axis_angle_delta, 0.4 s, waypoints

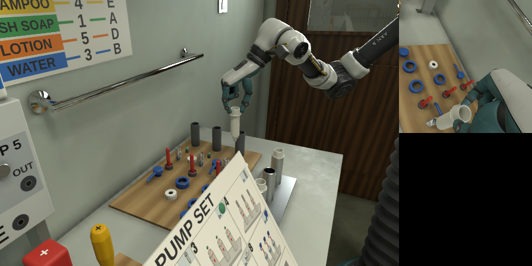R 481 -403 231, 0 0 -100, 94 -34 0, 10, tips 15 29 124, 15 64 125, 6 45 63, -10 42 56, -22 42 51. Base. Camera 913 222 515, -41 -81 -43, -89 46 -3

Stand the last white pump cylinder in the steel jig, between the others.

position: -0.8 15.4 -1.6; rotation: 0.02 0.00 1.00 16.0; gripper: 0.0; thumb: 0.1 1.6 -0.5; index: 0.3 -1.6 -0.5; middle: 0.0 0.0 0.1; ring: 0.0 0.0 0.0; little: 0.0 0.0 0.0
base: 0.0 0.0 0.0
